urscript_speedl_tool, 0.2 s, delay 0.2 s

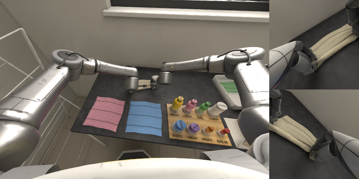R 158 663 544, 0 100 0, -21 -1 98, 0, tips 19 53 131, 24 60 136, 6 62 136, -11 55 132. L -23 663 503, 0 100 0, 21 0 -98, 0, tips 19 -50 130, 24 -67 136, 6 -66 135, -11 -61 132. Base. Head -4 52. Camera 693, 0 79 61, 100 0 0

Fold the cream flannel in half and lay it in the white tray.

speedl(in_tool([0.000, 0.000, 0.000, 0.00, 0.00, 0.00]), a=5) # right
rq_move(255) # right
set_thumb([0.000, 0.000, 0.000]) # right
set_index([0.000, 0.000, 0.000]) # right
set_middle([0.000, 0.000, 0.000]) # right
set_ring([0.000, 0.000, 0.000]) # right
speedl(in_tool([-0.002, 0.004, -0.003, 0.00, 0.00, 0.00]), a=5) # left
rq_move(183) # left
set_thumb([-0.004, 0.035, 0.001]) # left
set_index([0.000, -0.013, 0.000]) # left
set_middle([0.001, -0.009, 0.000]) # left
set_ring([0.000, -0.007, 0.000]) # left
set_base([0.000, 0.000, 0.00])
set_head([0.00, 0.00])
